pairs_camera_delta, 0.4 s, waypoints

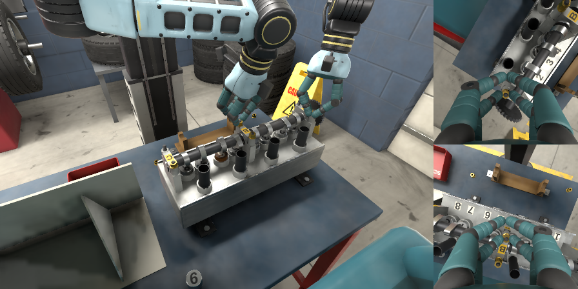R 41 -71 556, -21 58 78, 69 -48 54, 0, tips 19 -8 129, 19 7 129, -19 13 131, -19 -11 130. L 231 -80 568, -14 89 44, -87 -33 37, 0, tips 19 8 129, 19 -6 129, -19 -13 130, -19 13 131. Base. Camera 509, 0 -75 -66

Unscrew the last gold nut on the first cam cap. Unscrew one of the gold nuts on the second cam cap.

R: position x=-4 y=+7 z=-8 rotation rx=+0.2 ry=-32.1 rz=-28.3 thumb thumb_x=+0 thumb_y=+3 thumb_z=-1 index index_x=+0 index_y=-4 index_z=-2 middle middle_x=+0 middle_y=-11 middle_z=-4 ring ring_x=+0 ring_y=+8 ring_z=-4 | L: position x=+5 y=+1 z=-1 rotation rx=+0.0 ry=-15.4 rz=-13.5 thumb thumb_x=+0 thumb_y=-10 thumb_z=-4 index index_x=+0 index_y=+15 index_z=-8 middle middle_x=+0 middle_y=+19 middle_z=-9 ring ring_x=+0 ring_y=-19 ring_z=-10 | base forward=+0 left=+0 turn_left=+0.0
